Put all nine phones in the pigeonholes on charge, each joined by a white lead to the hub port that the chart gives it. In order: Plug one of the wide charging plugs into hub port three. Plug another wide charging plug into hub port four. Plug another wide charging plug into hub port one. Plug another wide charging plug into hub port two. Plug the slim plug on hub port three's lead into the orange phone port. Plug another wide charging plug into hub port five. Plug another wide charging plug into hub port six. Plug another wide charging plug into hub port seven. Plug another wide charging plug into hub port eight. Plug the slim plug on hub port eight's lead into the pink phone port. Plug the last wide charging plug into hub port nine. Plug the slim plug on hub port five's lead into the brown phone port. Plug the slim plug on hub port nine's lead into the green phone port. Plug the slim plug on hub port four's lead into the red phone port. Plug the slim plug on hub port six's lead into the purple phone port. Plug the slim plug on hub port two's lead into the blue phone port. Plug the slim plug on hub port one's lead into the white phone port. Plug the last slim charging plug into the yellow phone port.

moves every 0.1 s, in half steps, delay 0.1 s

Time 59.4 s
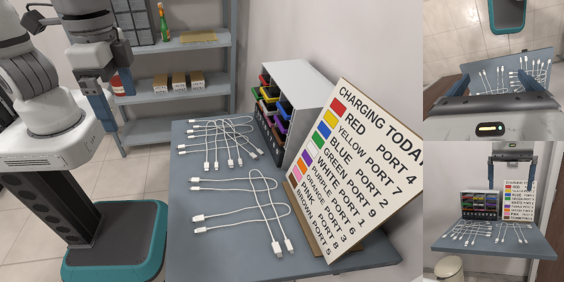C541 R454556342499600500500500600110e384455385

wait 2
R500498500
Re497508502
hold
Re494518505
Re492520506
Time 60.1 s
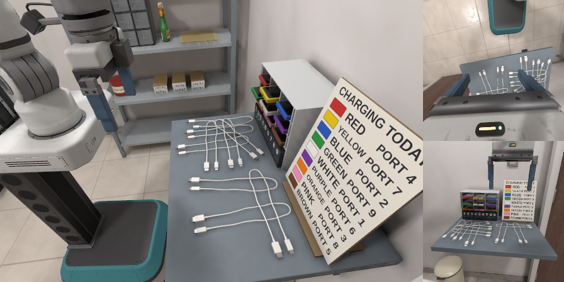C541 R454556342499600500500500600110e384457386

Re490526507
Re490526507
R500498500e490530507
Re488532507
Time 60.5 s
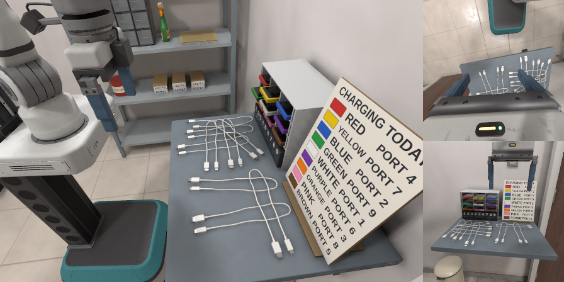C541 R454556342499600500500500600110e382463387

Re488534507
Re488538507
Re488540507
R500498500e490542507
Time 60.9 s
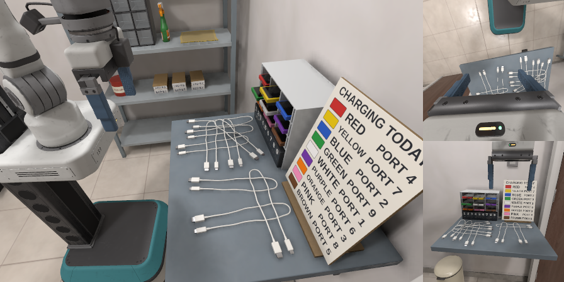C541 R454556342499600500500500600110e379470389

Re490542507
Re492544506
Re492544506
Re494544505
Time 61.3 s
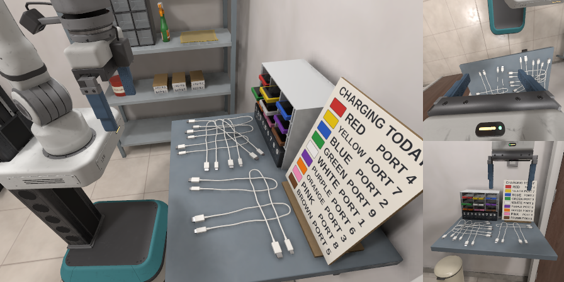C541 R454556342499600500500500600110e377479390

Re494544505
Re495544504
Re495544504
Re497544502
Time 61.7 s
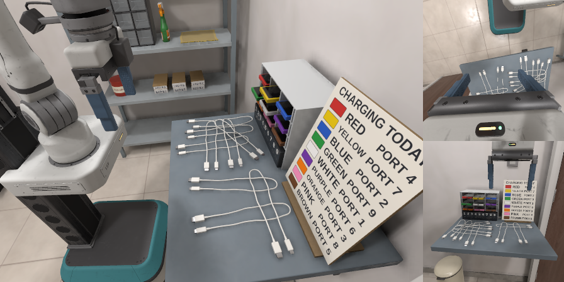C541 R454556342499600500500500600110e376488391

Re498544501
Re498544501
Re498544501
Re500544500
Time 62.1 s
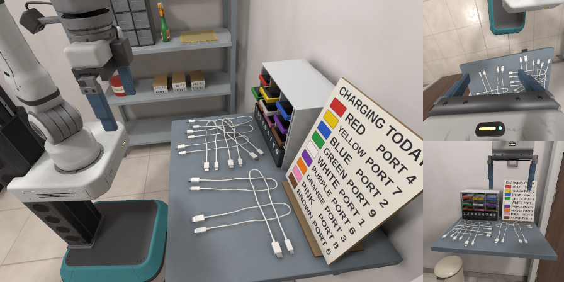C541 R454556342499600500500500600110e376497391

Re502544499
Re502544499
Re502544499
R498502501e503544498
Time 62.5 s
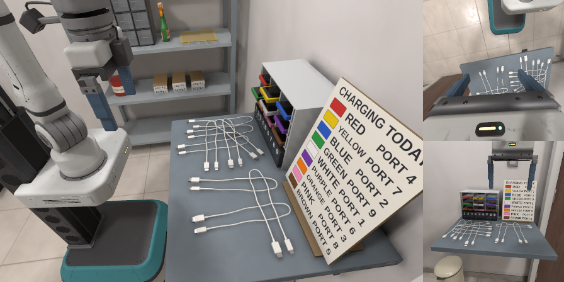C541 R454556342499600500500500600110e376506391

Re503538498
Re503532498
Re503524498
Re503520498
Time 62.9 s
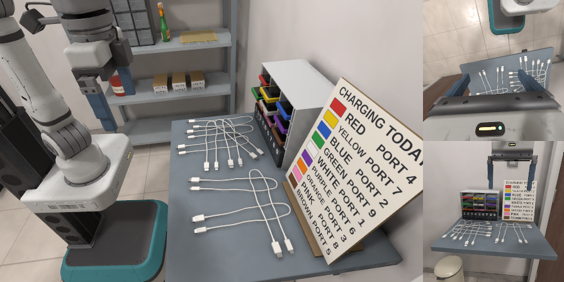C541 R454556342499600500500500600110e377513390

Re503516498
hold
Re502510499
hold
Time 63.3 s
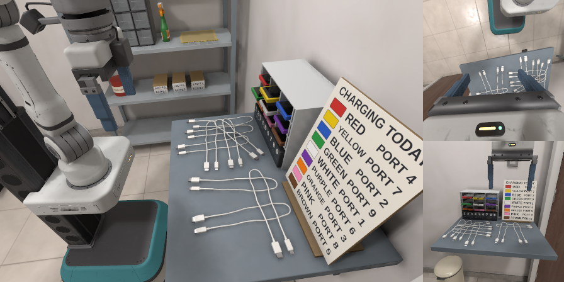C541 R454556342499600500500500600110e377515390

hold
hold
hold
R511508504500504497460
R524518512501506494460
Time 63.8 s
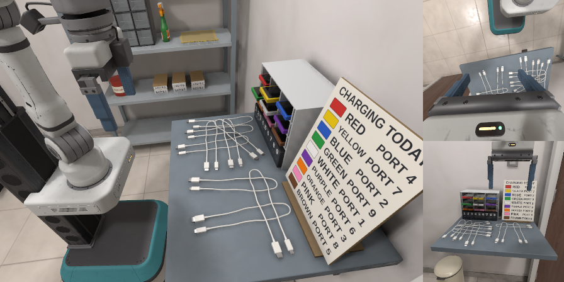C541 R454556342499600500501500600110e378516390

R545534523500512490460
R563546530498518487500
R575554536498522484460
R580556540498522481460
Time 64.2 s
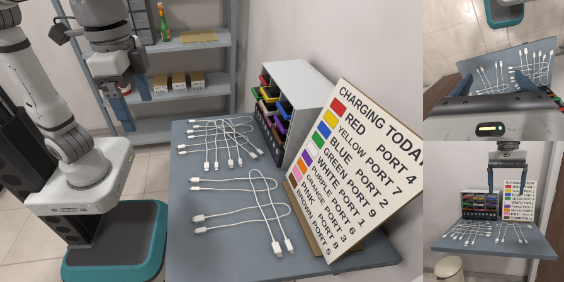C541 R464563347507600499511500599087e379516389

R581558541498522481460
R581558541497522482460
R583560540495522481462
R581560541495524481500
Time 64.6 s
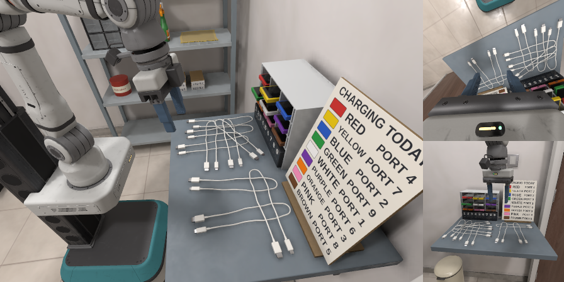C541 R480575355518598495526500597051e383516389

R581560541494524482500
R583558543494522482500
R583558543492522483500
R581558541492522483500
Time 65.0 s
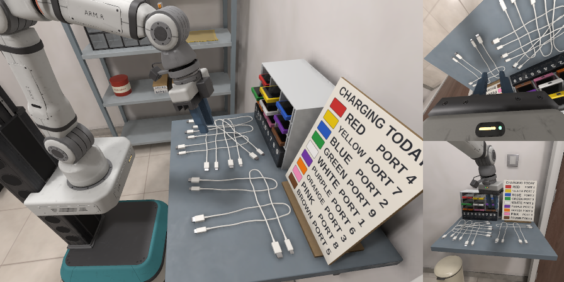C541 R497587364528595487541500591026e392517388

R581560541492524483500
R581562541492524483500
R581560541491522484500
R577564539489520486500
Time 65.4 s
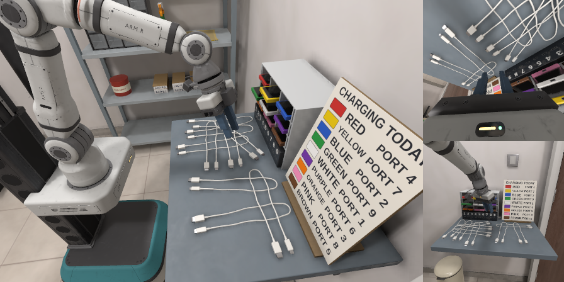C541 R513600372535590476556500583026e406521390

R563570530492514489500
R547576519497508492500
R530564507
R517544502
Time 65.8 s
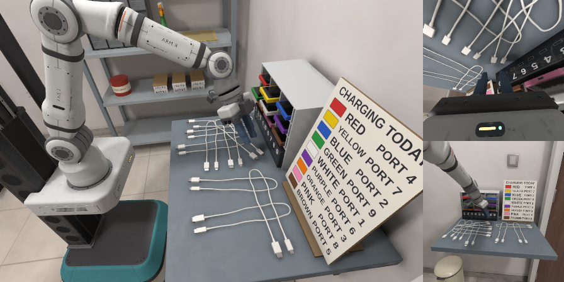C541 R525614377538587468563500577026e419526393

R506520501
hold
hold
hold
